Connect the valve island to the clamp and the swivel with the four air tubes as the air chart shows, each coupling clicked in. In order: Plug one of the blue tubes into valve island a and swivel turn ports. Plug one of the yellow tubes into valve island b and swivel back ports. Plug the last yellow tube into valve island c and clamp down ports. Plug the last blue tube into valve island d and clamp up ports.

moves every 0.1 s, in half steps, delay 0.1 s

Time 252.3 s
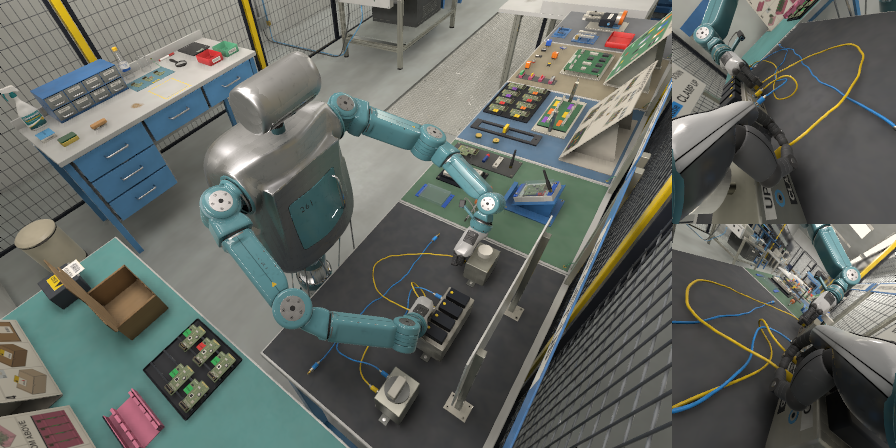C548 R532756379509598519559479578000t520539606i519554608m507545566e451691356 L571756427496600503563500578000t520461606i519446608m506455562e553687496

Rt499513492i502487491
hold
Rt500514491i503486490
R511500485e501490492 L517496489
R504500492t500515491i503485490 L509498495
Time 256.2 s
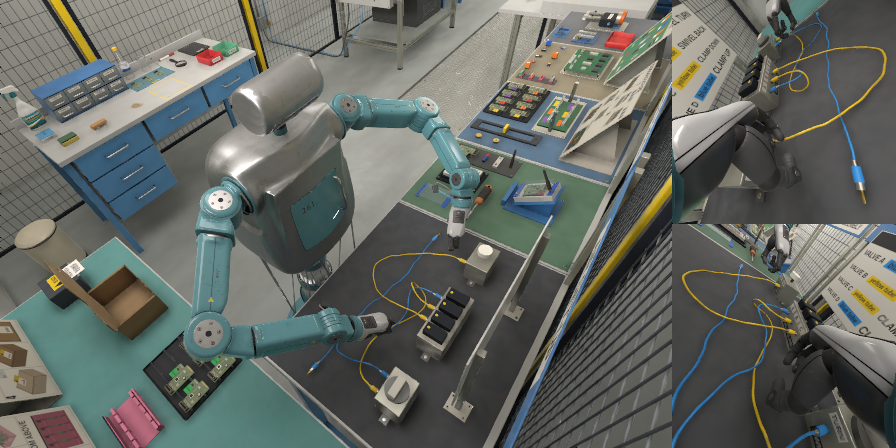C548 R494749362507600506598492519013t517527607i518567608m506543574e404675334 L566749443500600503514497599014t517473607i518433608m506456574e551678529

R388508450493570511500 L489508546502446496500
R384512454493572511500 L486512548502440496500
R383516459493570511500 L483518548502436496500
R384520467493568511500 L480522548502432496500
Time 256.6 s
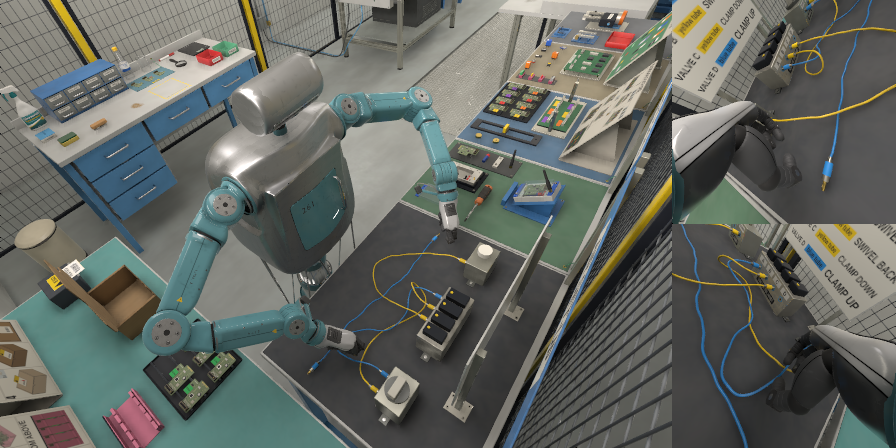C548 R466752351500600499593500464013t517527607i518567608m506543574e382674339 L562752454502600506467495594014t517473607i518433608m506456574e547675540

R395524473493564511500 L482524544502434496500
R415526479495556509500 L487524534501438494500
R440524485496542508500 L491522523501450494500
R467520491498526504500 L496518511500466497500
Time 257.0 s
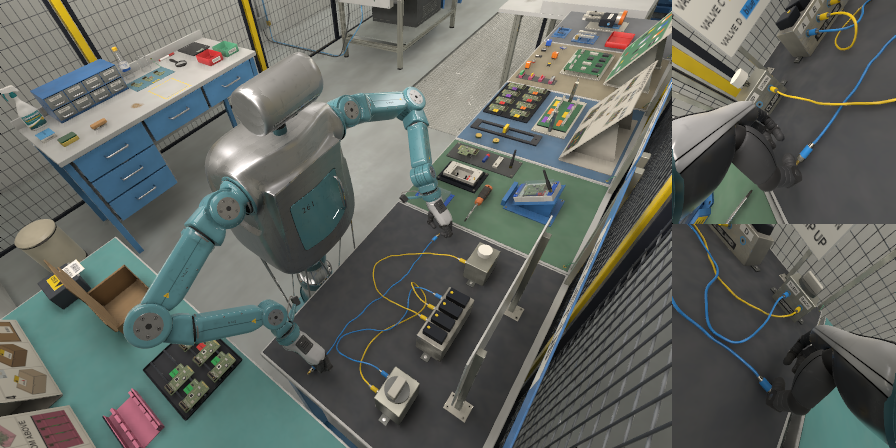C548 R450757347493600497575503434013t517527607i518567608m506543574e375671342 L559757460502600507433496574014t517473607i518433608m506456574e542679543

R486512496500514503500 L499510506500480497500e501510492
R497506500 L498506501
hold
hold
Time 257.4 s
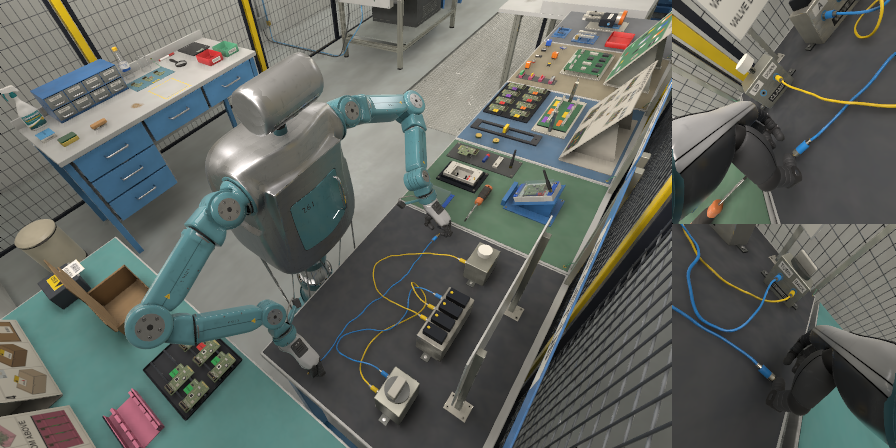C548 R449758347493600498572504431013t517527607i518567608m506543574e375672342 L559758461503600508429497570014t517473607i518433608m506456574e542681542

hold
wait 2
Re494506505
Re491512510
R498502501
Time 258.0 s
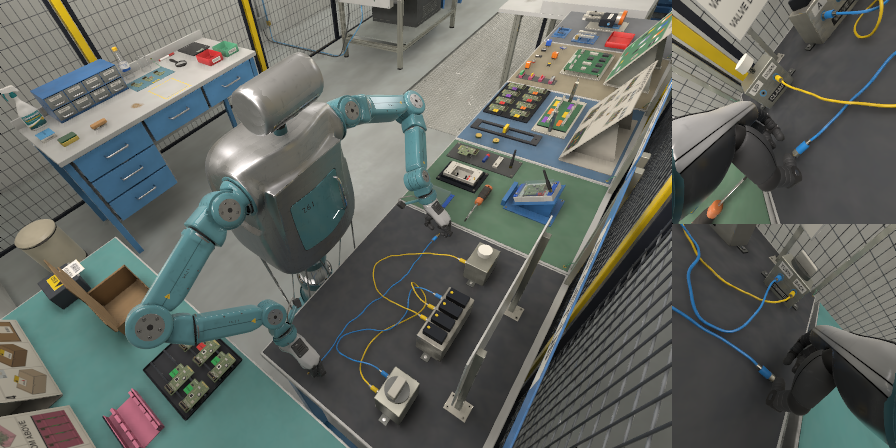C548 R449758347492600498572504431013t517527607i518567608m506543574e374674343 L559758461503600508429497570014t517473607i518433608m506456574e542681542

Re491514510
hold
hold
hold
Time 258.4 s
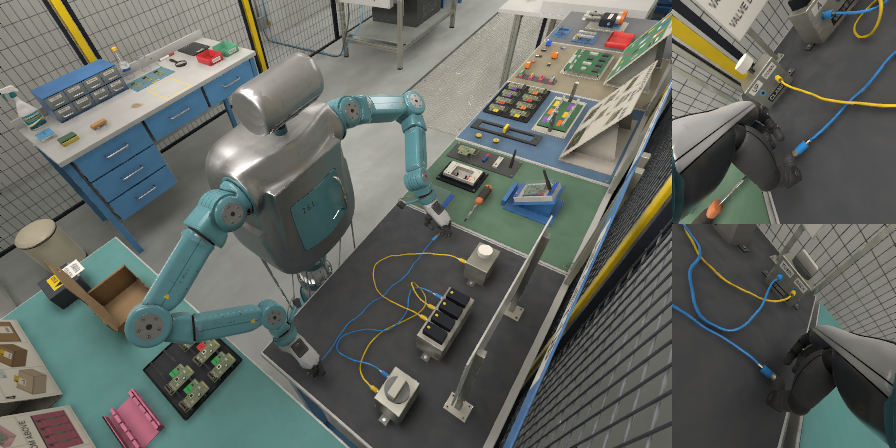C548 R449758347492600498572504431013t517527607i518567608m506543574e373675344 L559758461503600508429497570014t517473607i518433608m506456574e543681542

hold
R503502503 L499504498
R507506505 L495508494500498500500
R509514508e504524507 L491514489
R512520508 L490520488
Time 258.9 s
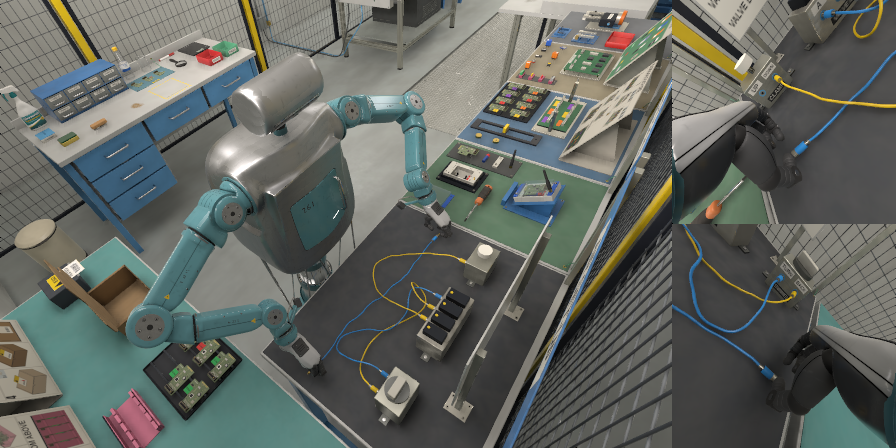C548 R451759348493600498572504431013t517527607i518567608m506543574e373678345 L558760460503600508428497569014t517473607i518433608m506456574e542683541

R510524509 L491524489
R508524506 L495524494
R503522503 L497522497
R501518502t500503500i500497500 L499520498t500497500i500503500
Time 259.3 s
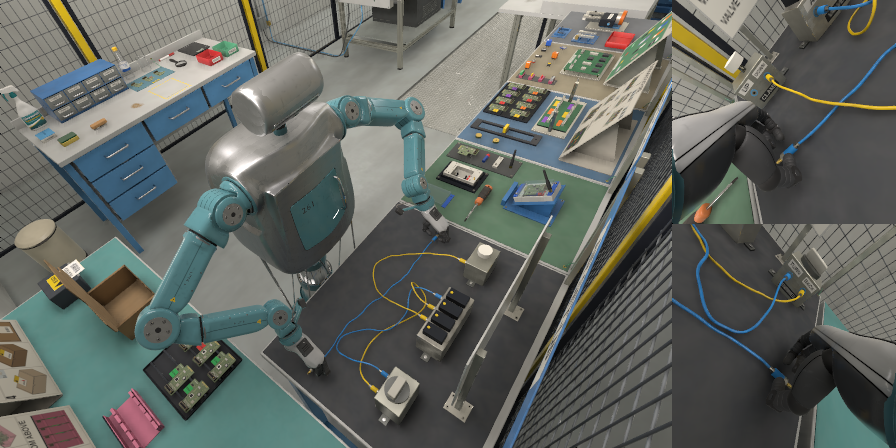C548 R452764349492600498572504431013t517527607i518567608m506543574e375683346 L557764458503600508428496569014t517473607i518433608m506456574e542686539

R500514500t500505500i500494500 L499514498t500495500i500505500
R500508500 L500508500i500505500
Ri500494500 Li501505500
R500502500t500502500i501495500 Lt500498500i501505500
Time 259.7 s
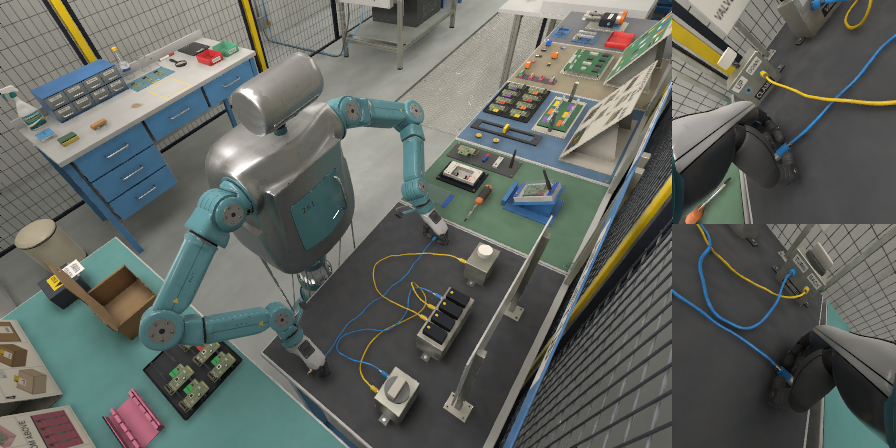C548 R452766349493600497572504431007t518531607i518562608m506543574e375684347 L557766458503600507428497570007t517469607i518437608m506456574e541687539

Ri501495500 Li500505500
Rt500502500i501495500 Lt500498500i500505500
Rt500503500i500495500 Lt500497500i500505500
Rt500499499i500499499 Lt500496500i501505500
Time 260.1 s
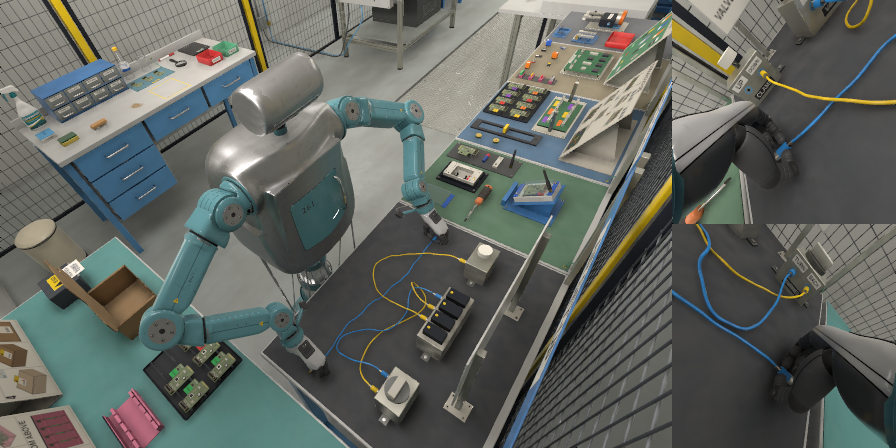C548 R452766349493600497572503431002t517533607i519557608m506543574e375684347 L557766458503600507428497570003t517467607i518442608m506456574e541687539

Rt501507495i501493495m500500498 Lt501497498i501504498
Rt502515491i503486490m500500497 Lt501489493i502511493m500500497
Rt503521488i504482487m500500497 Lt503482488i504517487
Rm500500497 Lt502481488i504518487m500500497
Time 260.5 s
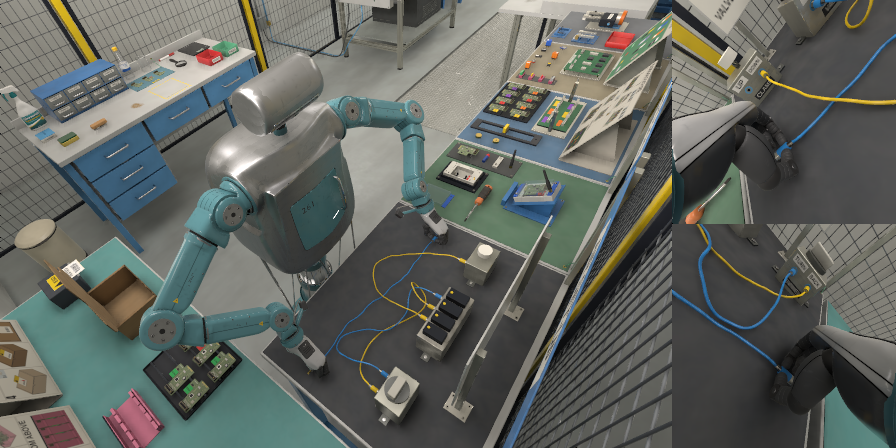C548 R452766349493600498572504431000t518535605i519556607m506543572e375684347 L557766458503600508428497570000t518465606i519444608m507456573e541687539

R500496500i504481487m500500497 L500498500t503480488i505520486m500500497
R500492500m500500497 L500492500m500500497
R504480502499498498500m500500497 L502482499500502500500m500500497
R511468504499494498500 L503472497498506501500m500500497
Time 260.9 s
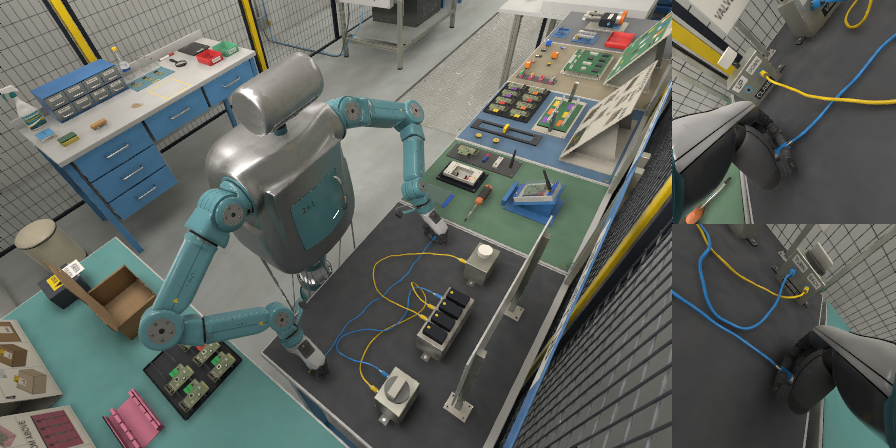C548 R452764349493600497572503431000t518536605i519556608m506543568e375683347 L557765458503600508429496570000t518464605i519444608m507456568e542686539

R526460509500482497500m500500497 L506468492497516503500
R545454517503466495500 L511472488494528502500m500500497
R566454523505450493500m500500497 L514480483493542504500
R585460531505438491500 L520490481491554505500m500500497
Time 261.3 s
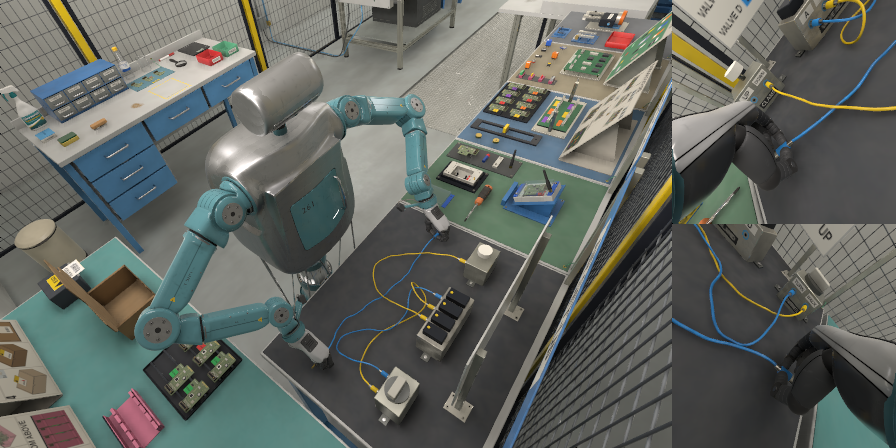C548 R461755353496600498586502449000t518536605i519556608m507544565e376680344 L559759456502600504443498582000t518464605i519444608m507456565e543681541

R589470532507436489500 L522494476489556506500
R580482527507442489500m500501499 L520494481489550506500e523470484
R570488525505450491500 L517494483490544503500e525470477
R566494526504454492500 L518496485491542502500e524474475
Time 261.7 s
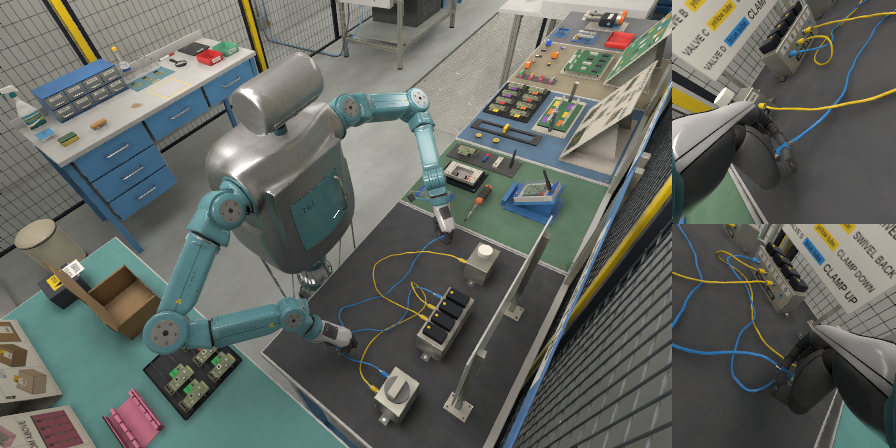C548 R477751358503600501599497485000t518536605i519556608m507544563e385683341 L563758452499600498473502596000t518464605i519444608m507456563e548675538

R563498523505456493500 L516496484493540504500
R560500523505458493500 L516496484493538504500
R563500523504458492500 L514498483493540504500e502528477
R574502530505448491500 L516496482491548505500e498544470
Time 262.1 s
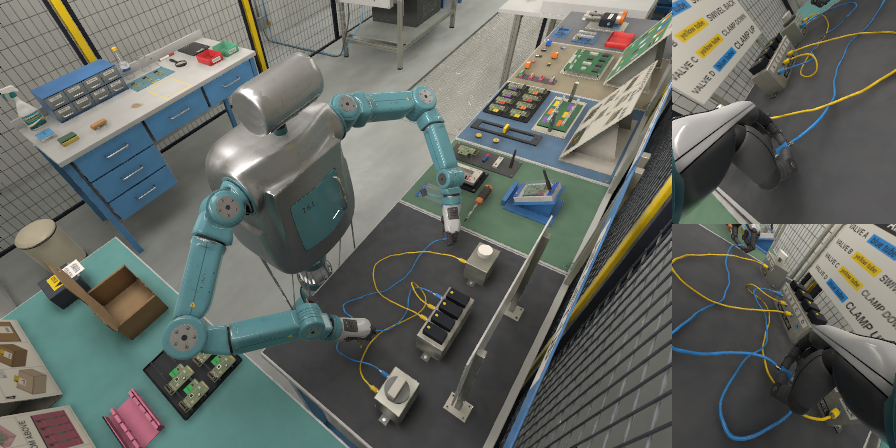C548 R490751364507600506598493516000t518536605i519556608m507544563e398685339 L566757448496600493501507600000t518464605i519444608m507456563e550675533

R589504532505438491500 L518496477489558506500
R599504532505434491500 L524494472488562505500t503481489i505520485m500499499
R599504532507434489500 L524496472488560505500
R586506528507444489500 L524496475490550503500
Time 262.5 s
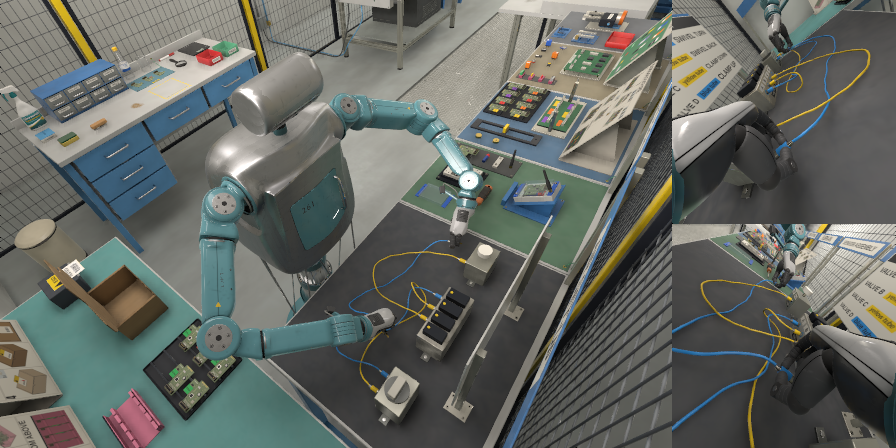C548 R509752371509599513582486555000t518536605i519556608m507544563e422689340 L570757443488599489540515591000t518464605i519444608m507455563e552684520

R569512518504458492500t502518489i504480485 L522500476493538504500
R547520503501476494500 L522502479496524501500
R530522493500490497500 L518504485
R515518490 L512502490
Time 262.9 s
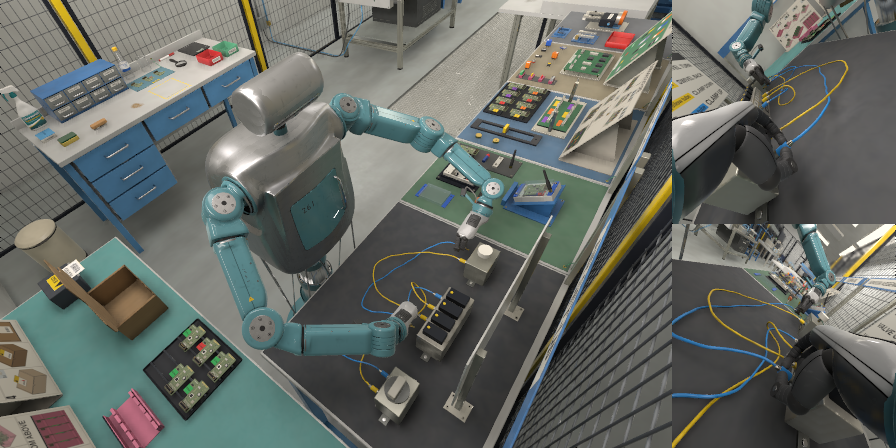C548 R522755374509598519564480574000t518536605i519555608m507544563e437693348 L575756439483598486560521577000t518464605i519444608m507455562e553687505

R508512494 L508502494
R503506497
hold
hold
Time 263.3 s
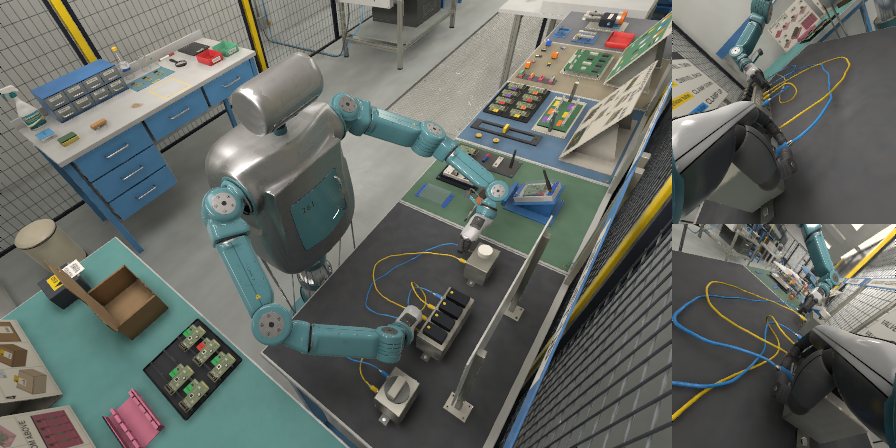C548 R523757373510598519564480574000t518536605i519555608m507544563e439694349 L576757437483598487560521578000t518464605i519444608m507455562e553687503

R499500498
hold
R502500499 L502500499500502500500
R503500497 L503500497499502498500
R505500496 L503498495497502497500
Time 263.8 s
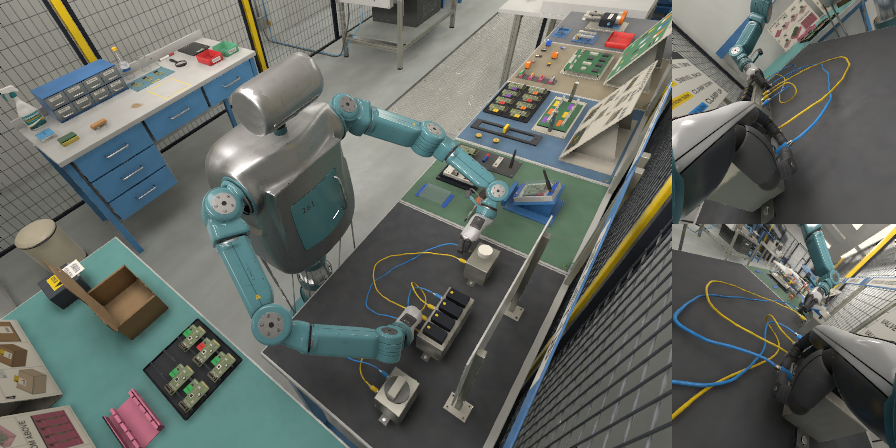C548 R523757372510598518564480574000t518536605i519555608m507544563e439694349 L576757437483598487560521577000t518464605i519444608m507455562e553687502

R505498496499502498500 L505498496497502497500
R506498495 L506500495
R508500494 L506500495
R508500494 L505500493t502482490i505520484
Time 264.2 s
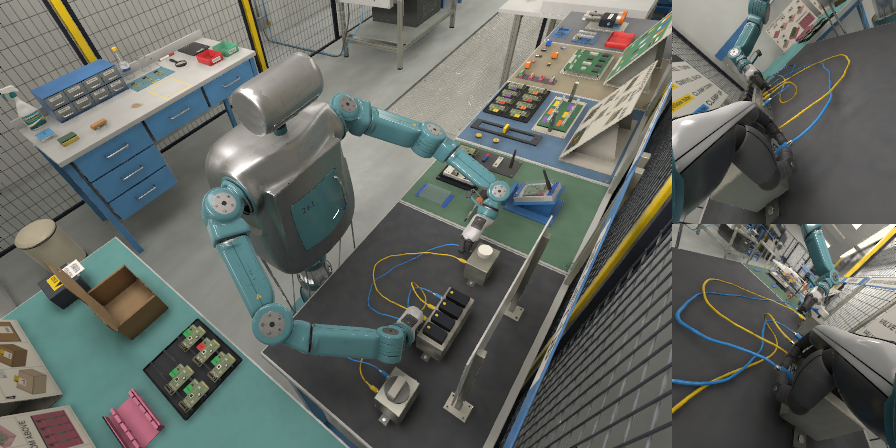C548 R525757371510598518564480574000t518536605i519555608m507544563e440694350 L578757436485598486561521576000t518464605i519444608m507455562e553687501

R505500496 L506500495
R505500496 L505500496499500498500
hold
hold
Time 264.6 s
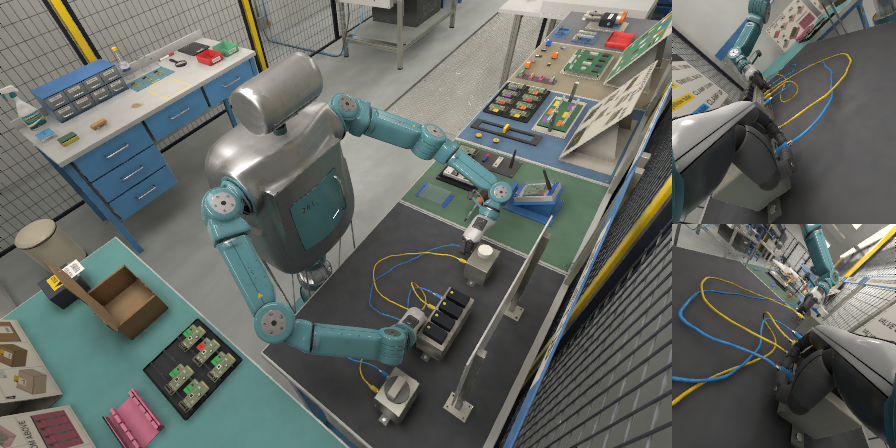C548 R525757371510598518564480574000t518536605i519555608m507544563e440694350 L578757436485598485562521576000t518464605i519444608m507455562e553688500

hold
R505498493 L506498495
R508498491 L511498491
R512498490 L514498488
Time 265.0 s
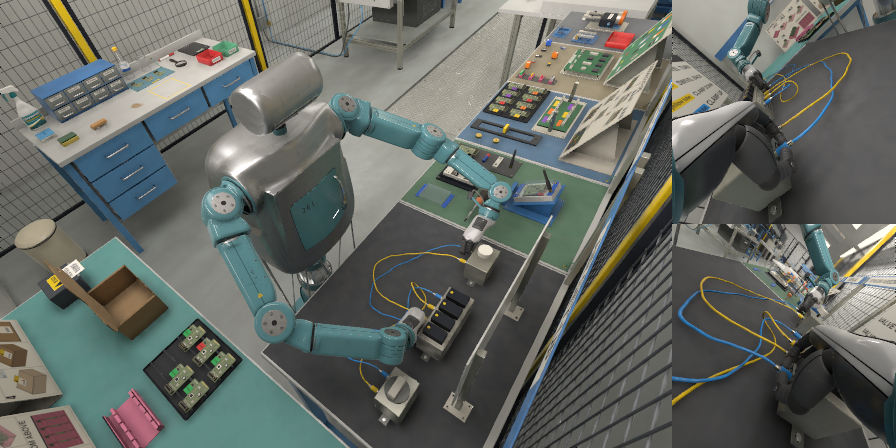C548 R525756371510598518564480574000t518536605i519555608m507544563e441694350 L578757435485598486562521576000t518464605i519444608m507455562e553688498

R514498488t501514493i502484489 L514498488t501486493i503516489
Rt500505498i501494497 Lt500495498i501506497
R505498493t500499500i500501500 L506498495t500501500i499500500
R502500496t499499500 L503500497i499499500
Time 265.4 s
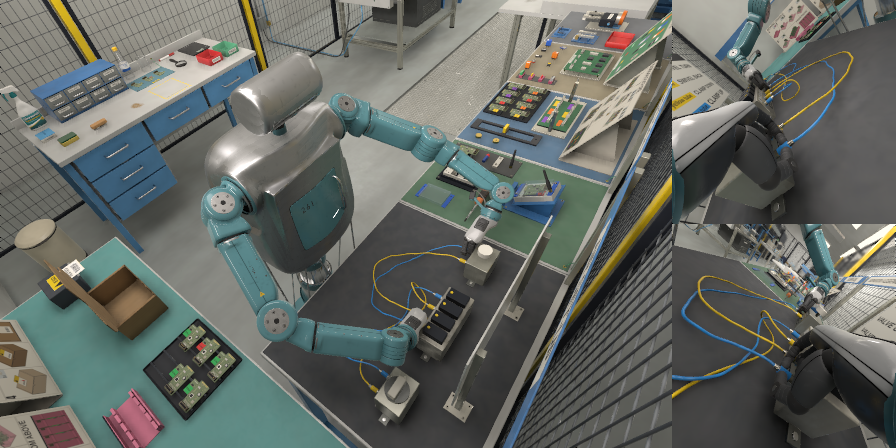C548 R526756370510598518564480574000t519535606i520555608m507544563e442693351 L579757435485598485562521576000t519465606i519444608m507455562e553687496

R497502500t499498500i499502500 L498500501t499502500i500498500
R489504509t499498500i499502500 L489502509t499503501i500498500
R482506515t500503499i500497498m500499511 L482502515t499496499i501504498m500501512
R485506513t500510496i501491495m500499508 L485502513t501487494i503512493m500501509
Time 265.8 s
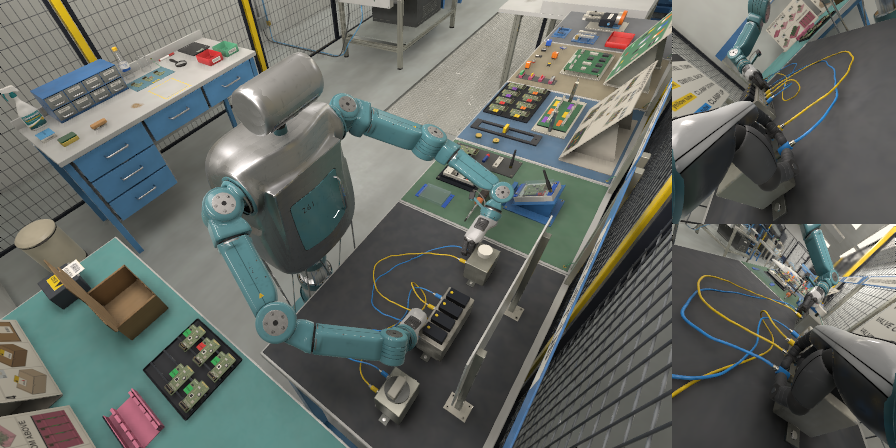C548 R525756371510598518564480574003t518533606i519558608m507544563e439694350 L578757435485598485562521576004t518467606i518442608m507455563e553688501

R492502506t501516493i502486492m500500503 L494500508t502479489i504518488m500500504
Rt501509496i502492496m500500497 L498500501t502485492i501513492m500500497
Rt501507497i501493496 Lt501489495i499509495
Rm500500497 Lm500500497
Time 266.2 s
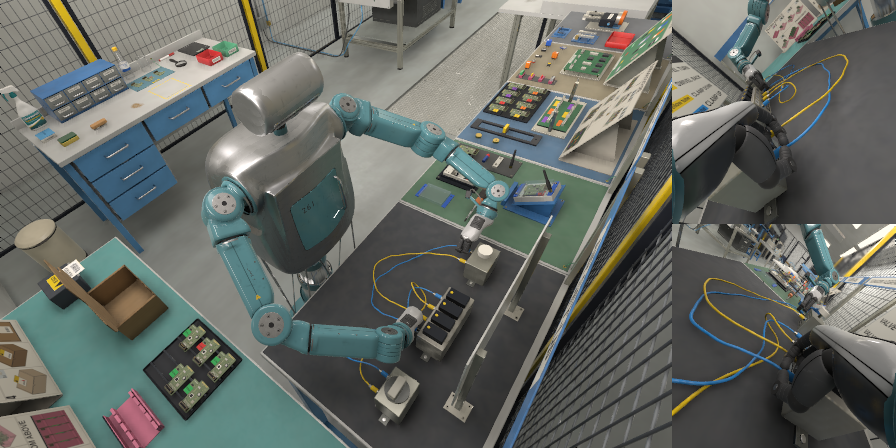C548 R524757372510598518564480574000t518538605i521554607m507543568e438694349 L576757437485598485562521576000t517461605i519446607m507456568e553688503

Rt501510495i500490495m500500497 Lt502489494i502512493m500500497
Rt501508496i501492495m500500497 Lm500500497
Ri502491495m500500497 Lt502491496i502510495m500500497
Rm500501498 Lt501491495
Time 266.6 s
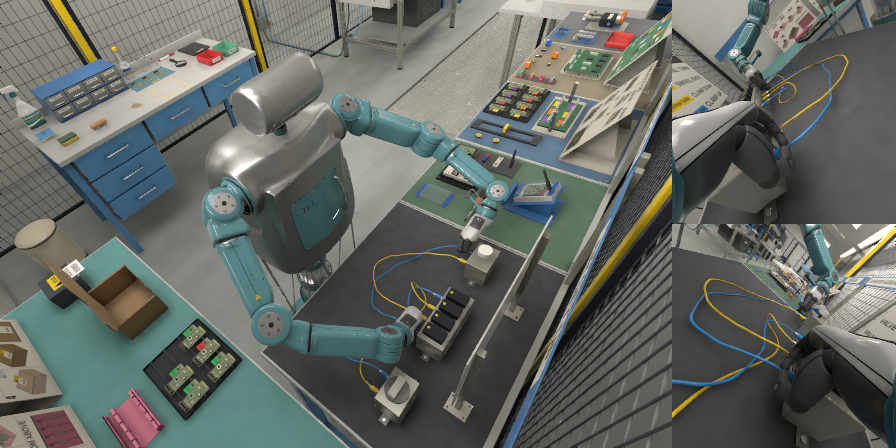C548 R524757372510598518564480574000t518539605i519554607m507543565e438694349 L576757437485598485561521576000t518461606i520446608m507456565e553688503

Rt501509496 Lm500499498
Lt502488493i502512492
Lt502485491i503515490
R503498500 L504498499t503483489i504516488
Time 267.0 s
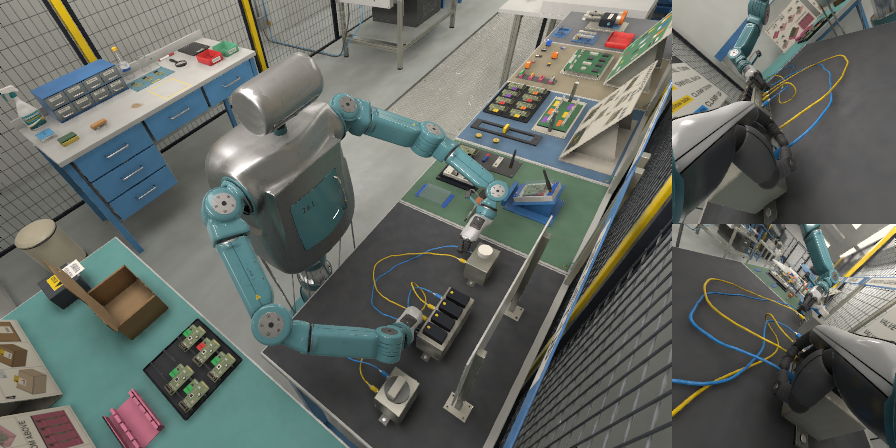C548 R524757372510598518564480574000t518539605i521554607m507544563e438694349 L576757437485598485562521576000t517462606i519446608m507455563e553688503

R503496497 L506496498t503481488i504518487
R506496495 L509494495t504479486i505520485
R511498491t501510495i501490494m500501499 L511494491
R513498487t501512493i501488492 L515494487i505520484
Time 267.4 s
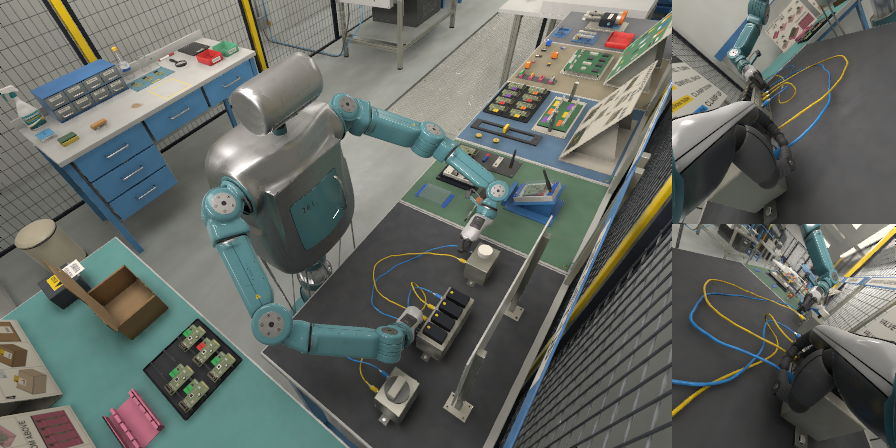C548 R524757372510598518564480574000t518539606i521554608m507544563e439694350 L577757437485598486562521576000t517461606i519447609m507455563e553688502

R514496483t501515491i503485490e513490500 L518496485
R517496480t502517490i504484489e516490500 L519494482
R521498478t501518488i504482487e515492503 L520494481
R522498476t502520486i505480485 L525494480
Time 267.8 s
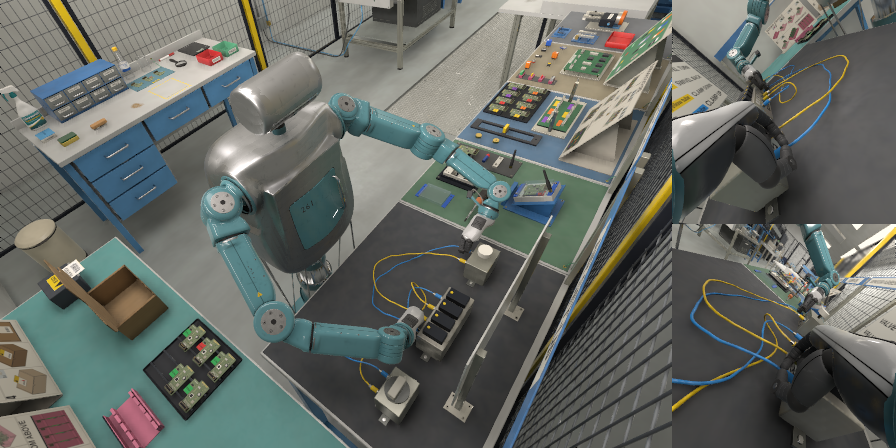C548 R525756372510598518564480575000t520539606i519554608m507545562e441693350 L578756436485598486562521576000t519461606i519447609m507455563e553688498

R522496474 L520496481
hold
L522496482
R519498476
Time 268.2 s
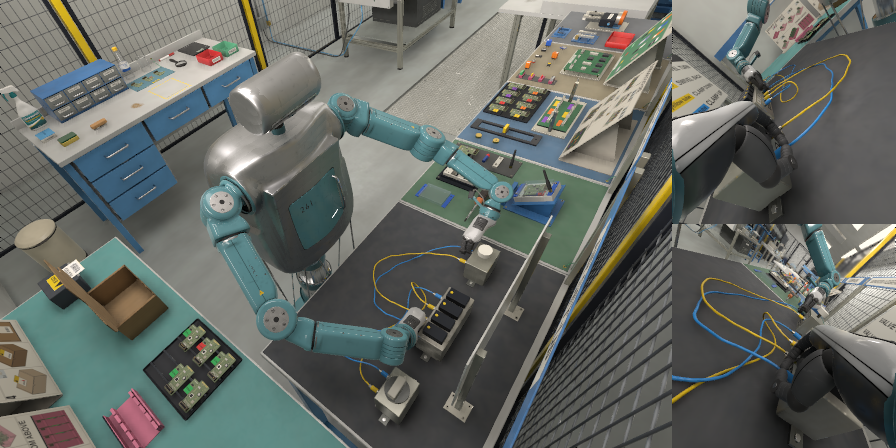C548 R525756371510598518563480575000t520539606i519553608m507545562e442693351 L578756436485598486562521576000t520461606i519447609m507455563e553688496

hold
hold
hold
R513498484 L514496488
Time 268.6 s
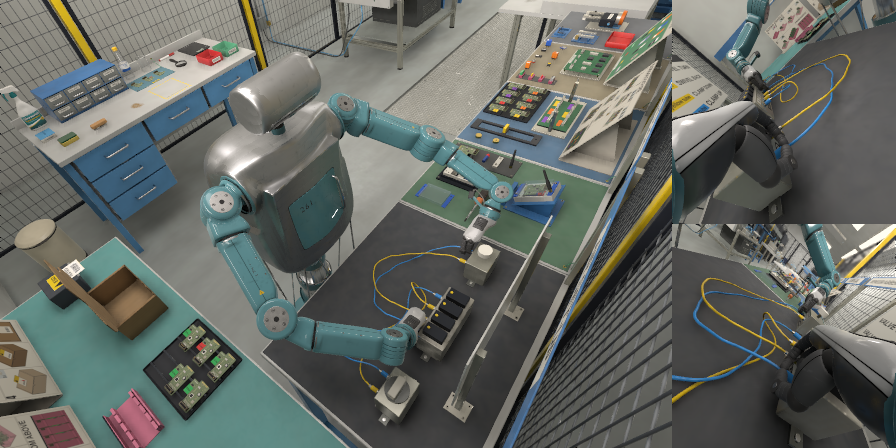C548 R525756371510598518563480575000t520539606i519553608m507545562e443693351 L578756436485598486562521576000t520461606i519447609m507455563e553688496

R506498492 L506498495e505490519
R499500498 L501498502
R495500504 L495498507
R494500505 L494500505
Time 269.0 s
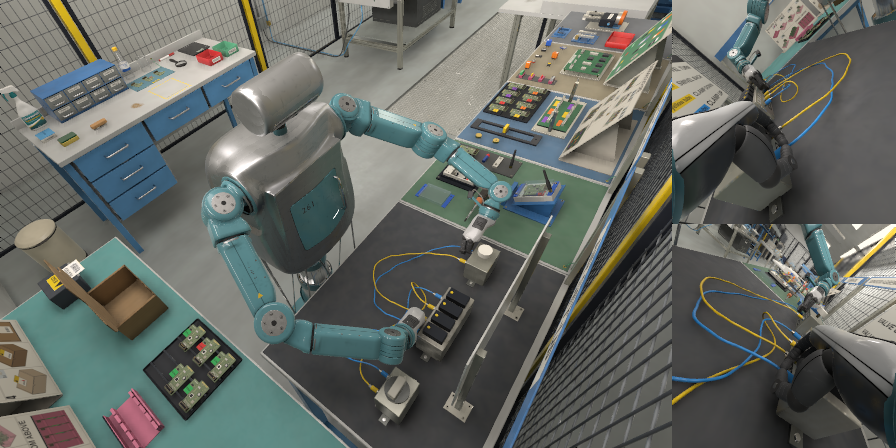C548 R525756371511598518564480574000t519539606i519553608m507545562e440693349 L578756436486598485562521576000t518461606i519447609m507455563e554687501

Rt502519488i505482486 L495500504
Rt502516490i504484489
Rt502518489i504483488
Rt503520487i505481486
R498500501t503521486i505480485 L498500501
hold
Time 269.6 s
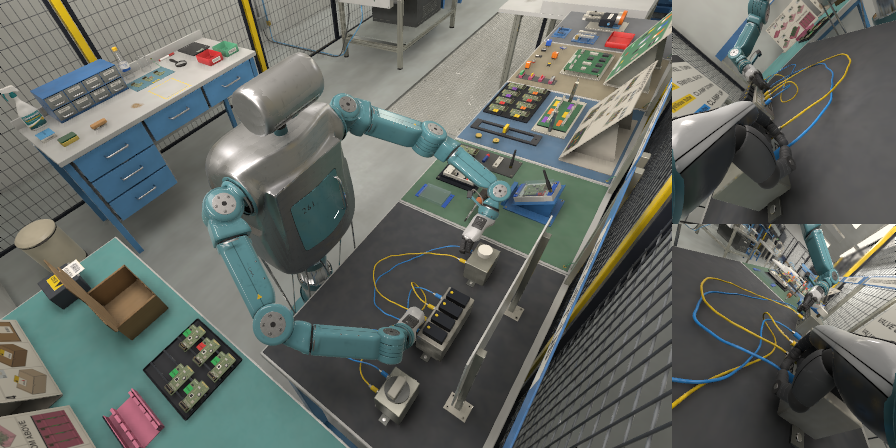C548 R525756371510598518564480574000t518539606i519553608m507545562e439693349 L578756436485598485561521576000t517461606i519447609m507455563e554687502

hold
hold
R500500500 L500500500
hold
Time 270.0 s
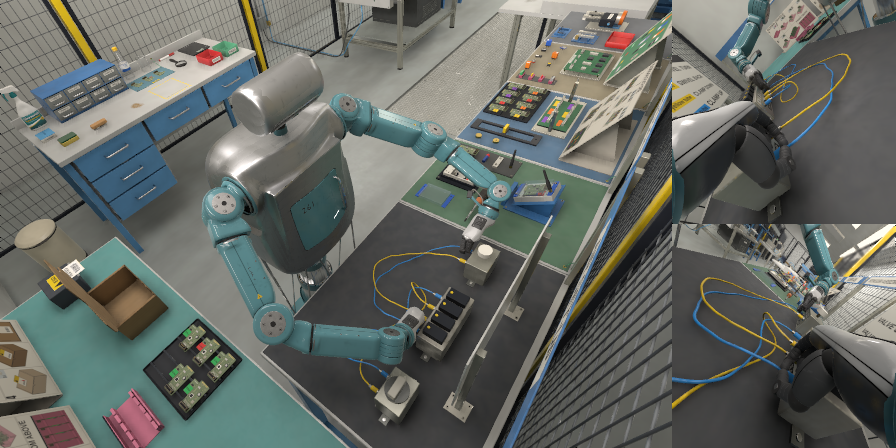C548 R525756371510598518564480574000t518539606i519553608m507545562e440693349 L578756436485598485561521576000t517461606i519447609m507455563e554687501

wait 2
Rt503520486
R498500501t502513492i503488490m500499503 L498498501t502487492i503512490m500500503
Rt500500499i500502497m500499504 L497498503t501500499i500498497m500502507
Rt500491501i499511499m500499510 Lt500509501i499489499m500501506
Rt500488502i499512500m500499506 Lt500511502i498488499
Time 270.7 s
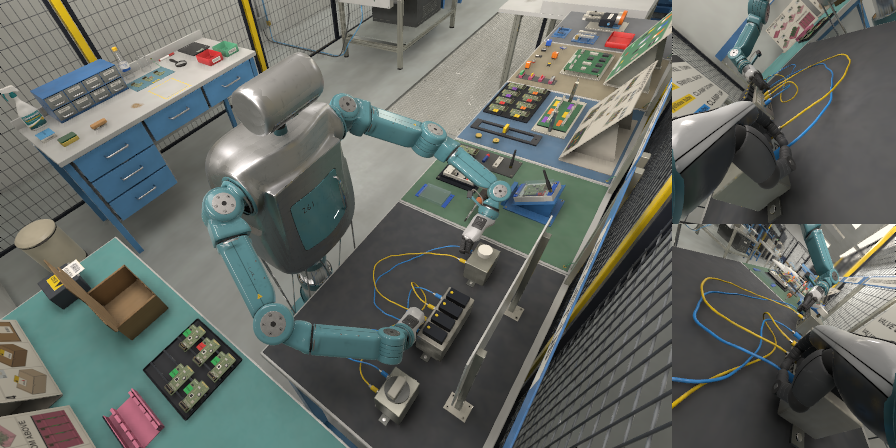C548 R525756371510598518564480574000t518538605i519557607m507544567e439693349 L577756436485598485562521576000t518463606i519443607m507457568e554687502

Rt500488503i499510501 Lt500511502i499490501m500500502
Rt500495500i500504500m500500504 Lt500504500i500497501m499500505
Rt500500499i499500500
R500500500i500499500 Li500501500
